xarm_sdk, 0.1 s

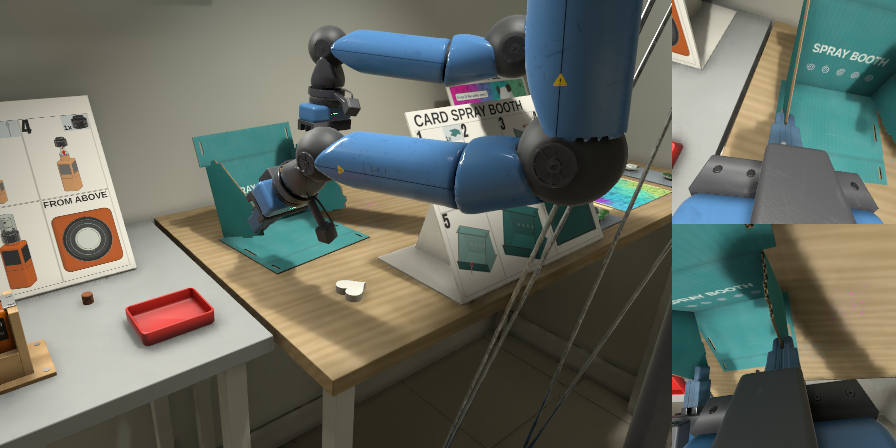R 553 60 119, 2 4 -100, 1 -100 -4, 3. L 492 256 70, 73 2 -69, 2 -100 0, 2. Base. Camera -185 699 410, 68 -62 -39, -67 -74 2
right.set_servo_cartesian([553.2, 60.4, 119.3, -177.8, -1.3, 0.6])
right.set_gripper_position(30)
left.set_servo_cartesian([491.7, 255.8, 70.3, -180.0, -46.6, 1.2])
left.set_gripper_position(17)
base.move(0.0, 0.0, 0.0)

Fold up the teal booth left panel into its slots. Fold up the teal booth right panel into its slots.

right.set_servo_cartesian([553.5, 57.8, 108.0, -179.3, -0.3, 0.6])
right.set_gripper_position(1)
left.set_servo_cartesian([491.2, 256.1, 46.4, -180.1, -43.7, 0.5])
left.set_gripper_position(0)
base.move(0.9, 0.4, 0.0)
